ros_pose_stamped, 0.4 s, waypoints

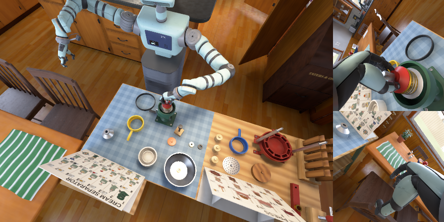R 502 -442 279, 0 0 -100, 100 0 0, 38, tips 13 5 96, 12 74 97, 5 37 62. L 521 201 207, 11 -3 -99, -17 98 -5, 24, tips 13 -20 105, 21 -56 106, 6 -56 105. Base. Camera 966 328 970, -45 -13 -88, -33 94 3
right_pose: {position: {x: 0.5019, y: -0.4424, z: 0.2792}, orientation: {x: -0.708, y: -0.707, z: 0.001, w: 0.002}}
right_gripper: {position: 0.0378}
right_thumb: {thumb_x: 0.0127, thumb_y: 0.0048, thumb_z: 0.0959}
right_index: {index_x: 0.0123, index_y: 0.0739, index_z: 0.0968}
right_middle: {middle_x: 0.0054, middle_y: 0.0365, middle_z: 0.0623}
left_pose: {position: {x: 0.5214, y: 0.2015, z: 0.2070}, orientation: {x: -0.089, y: 0.994, z: -0.019, w: 0.055}}
left_gripper: {position: 0.0241}
left_thumb: {thumb_x: 0.0126, thumb_y: -0.0195, thumb_z: 0.1049}
left_index: {index_x: 0.0205, index_y: -0.0564, index_z: 0.1057}
left_middle: {middle_x: 0.0057, middle_y: -0.0560, middle_z: 0.1046}
base: {forward: 0.0000, left: 0.0000, turn_left: 0.000}

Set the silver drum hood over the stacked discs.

right_pose: {position: {x: 0.5017, y: -0.4427, z: 0.2793}, orientation: {x: -0.708, y: -0.707, z: 0.001, w: 0.002}}
right_gripper: {position: 0.0377}
right_thumb: {thumb_x: 0.0135, thumb_y: 0.0054, thumb_z: 0.0953}
right_index: {index_x: 0.0123, index_y: 0.0737, index_z: 0.0961}
right_middle: {middle_x: 0.0054, middle_y: 0.0365, middle_z: 0.0624}
left_pose: {position: {x: 0.5235, y: 0.2005, z: 0.2656}, orientation: {x: -0.142, y: 0.987, z: -0.055, w: 0.048}}
left_gripper: {position: 0.0393}
left_thumb: {thumb_x: 0.0126, thumb_y: -0.0135, thumb_z: 0.1039}
left_index: {index_x: 0.0206, index_y: -0.0651, index_z: 0.1048}
left_middle: {middle_x: 0.0057, middle_y: -0.0646, middle_z: 0.1047}
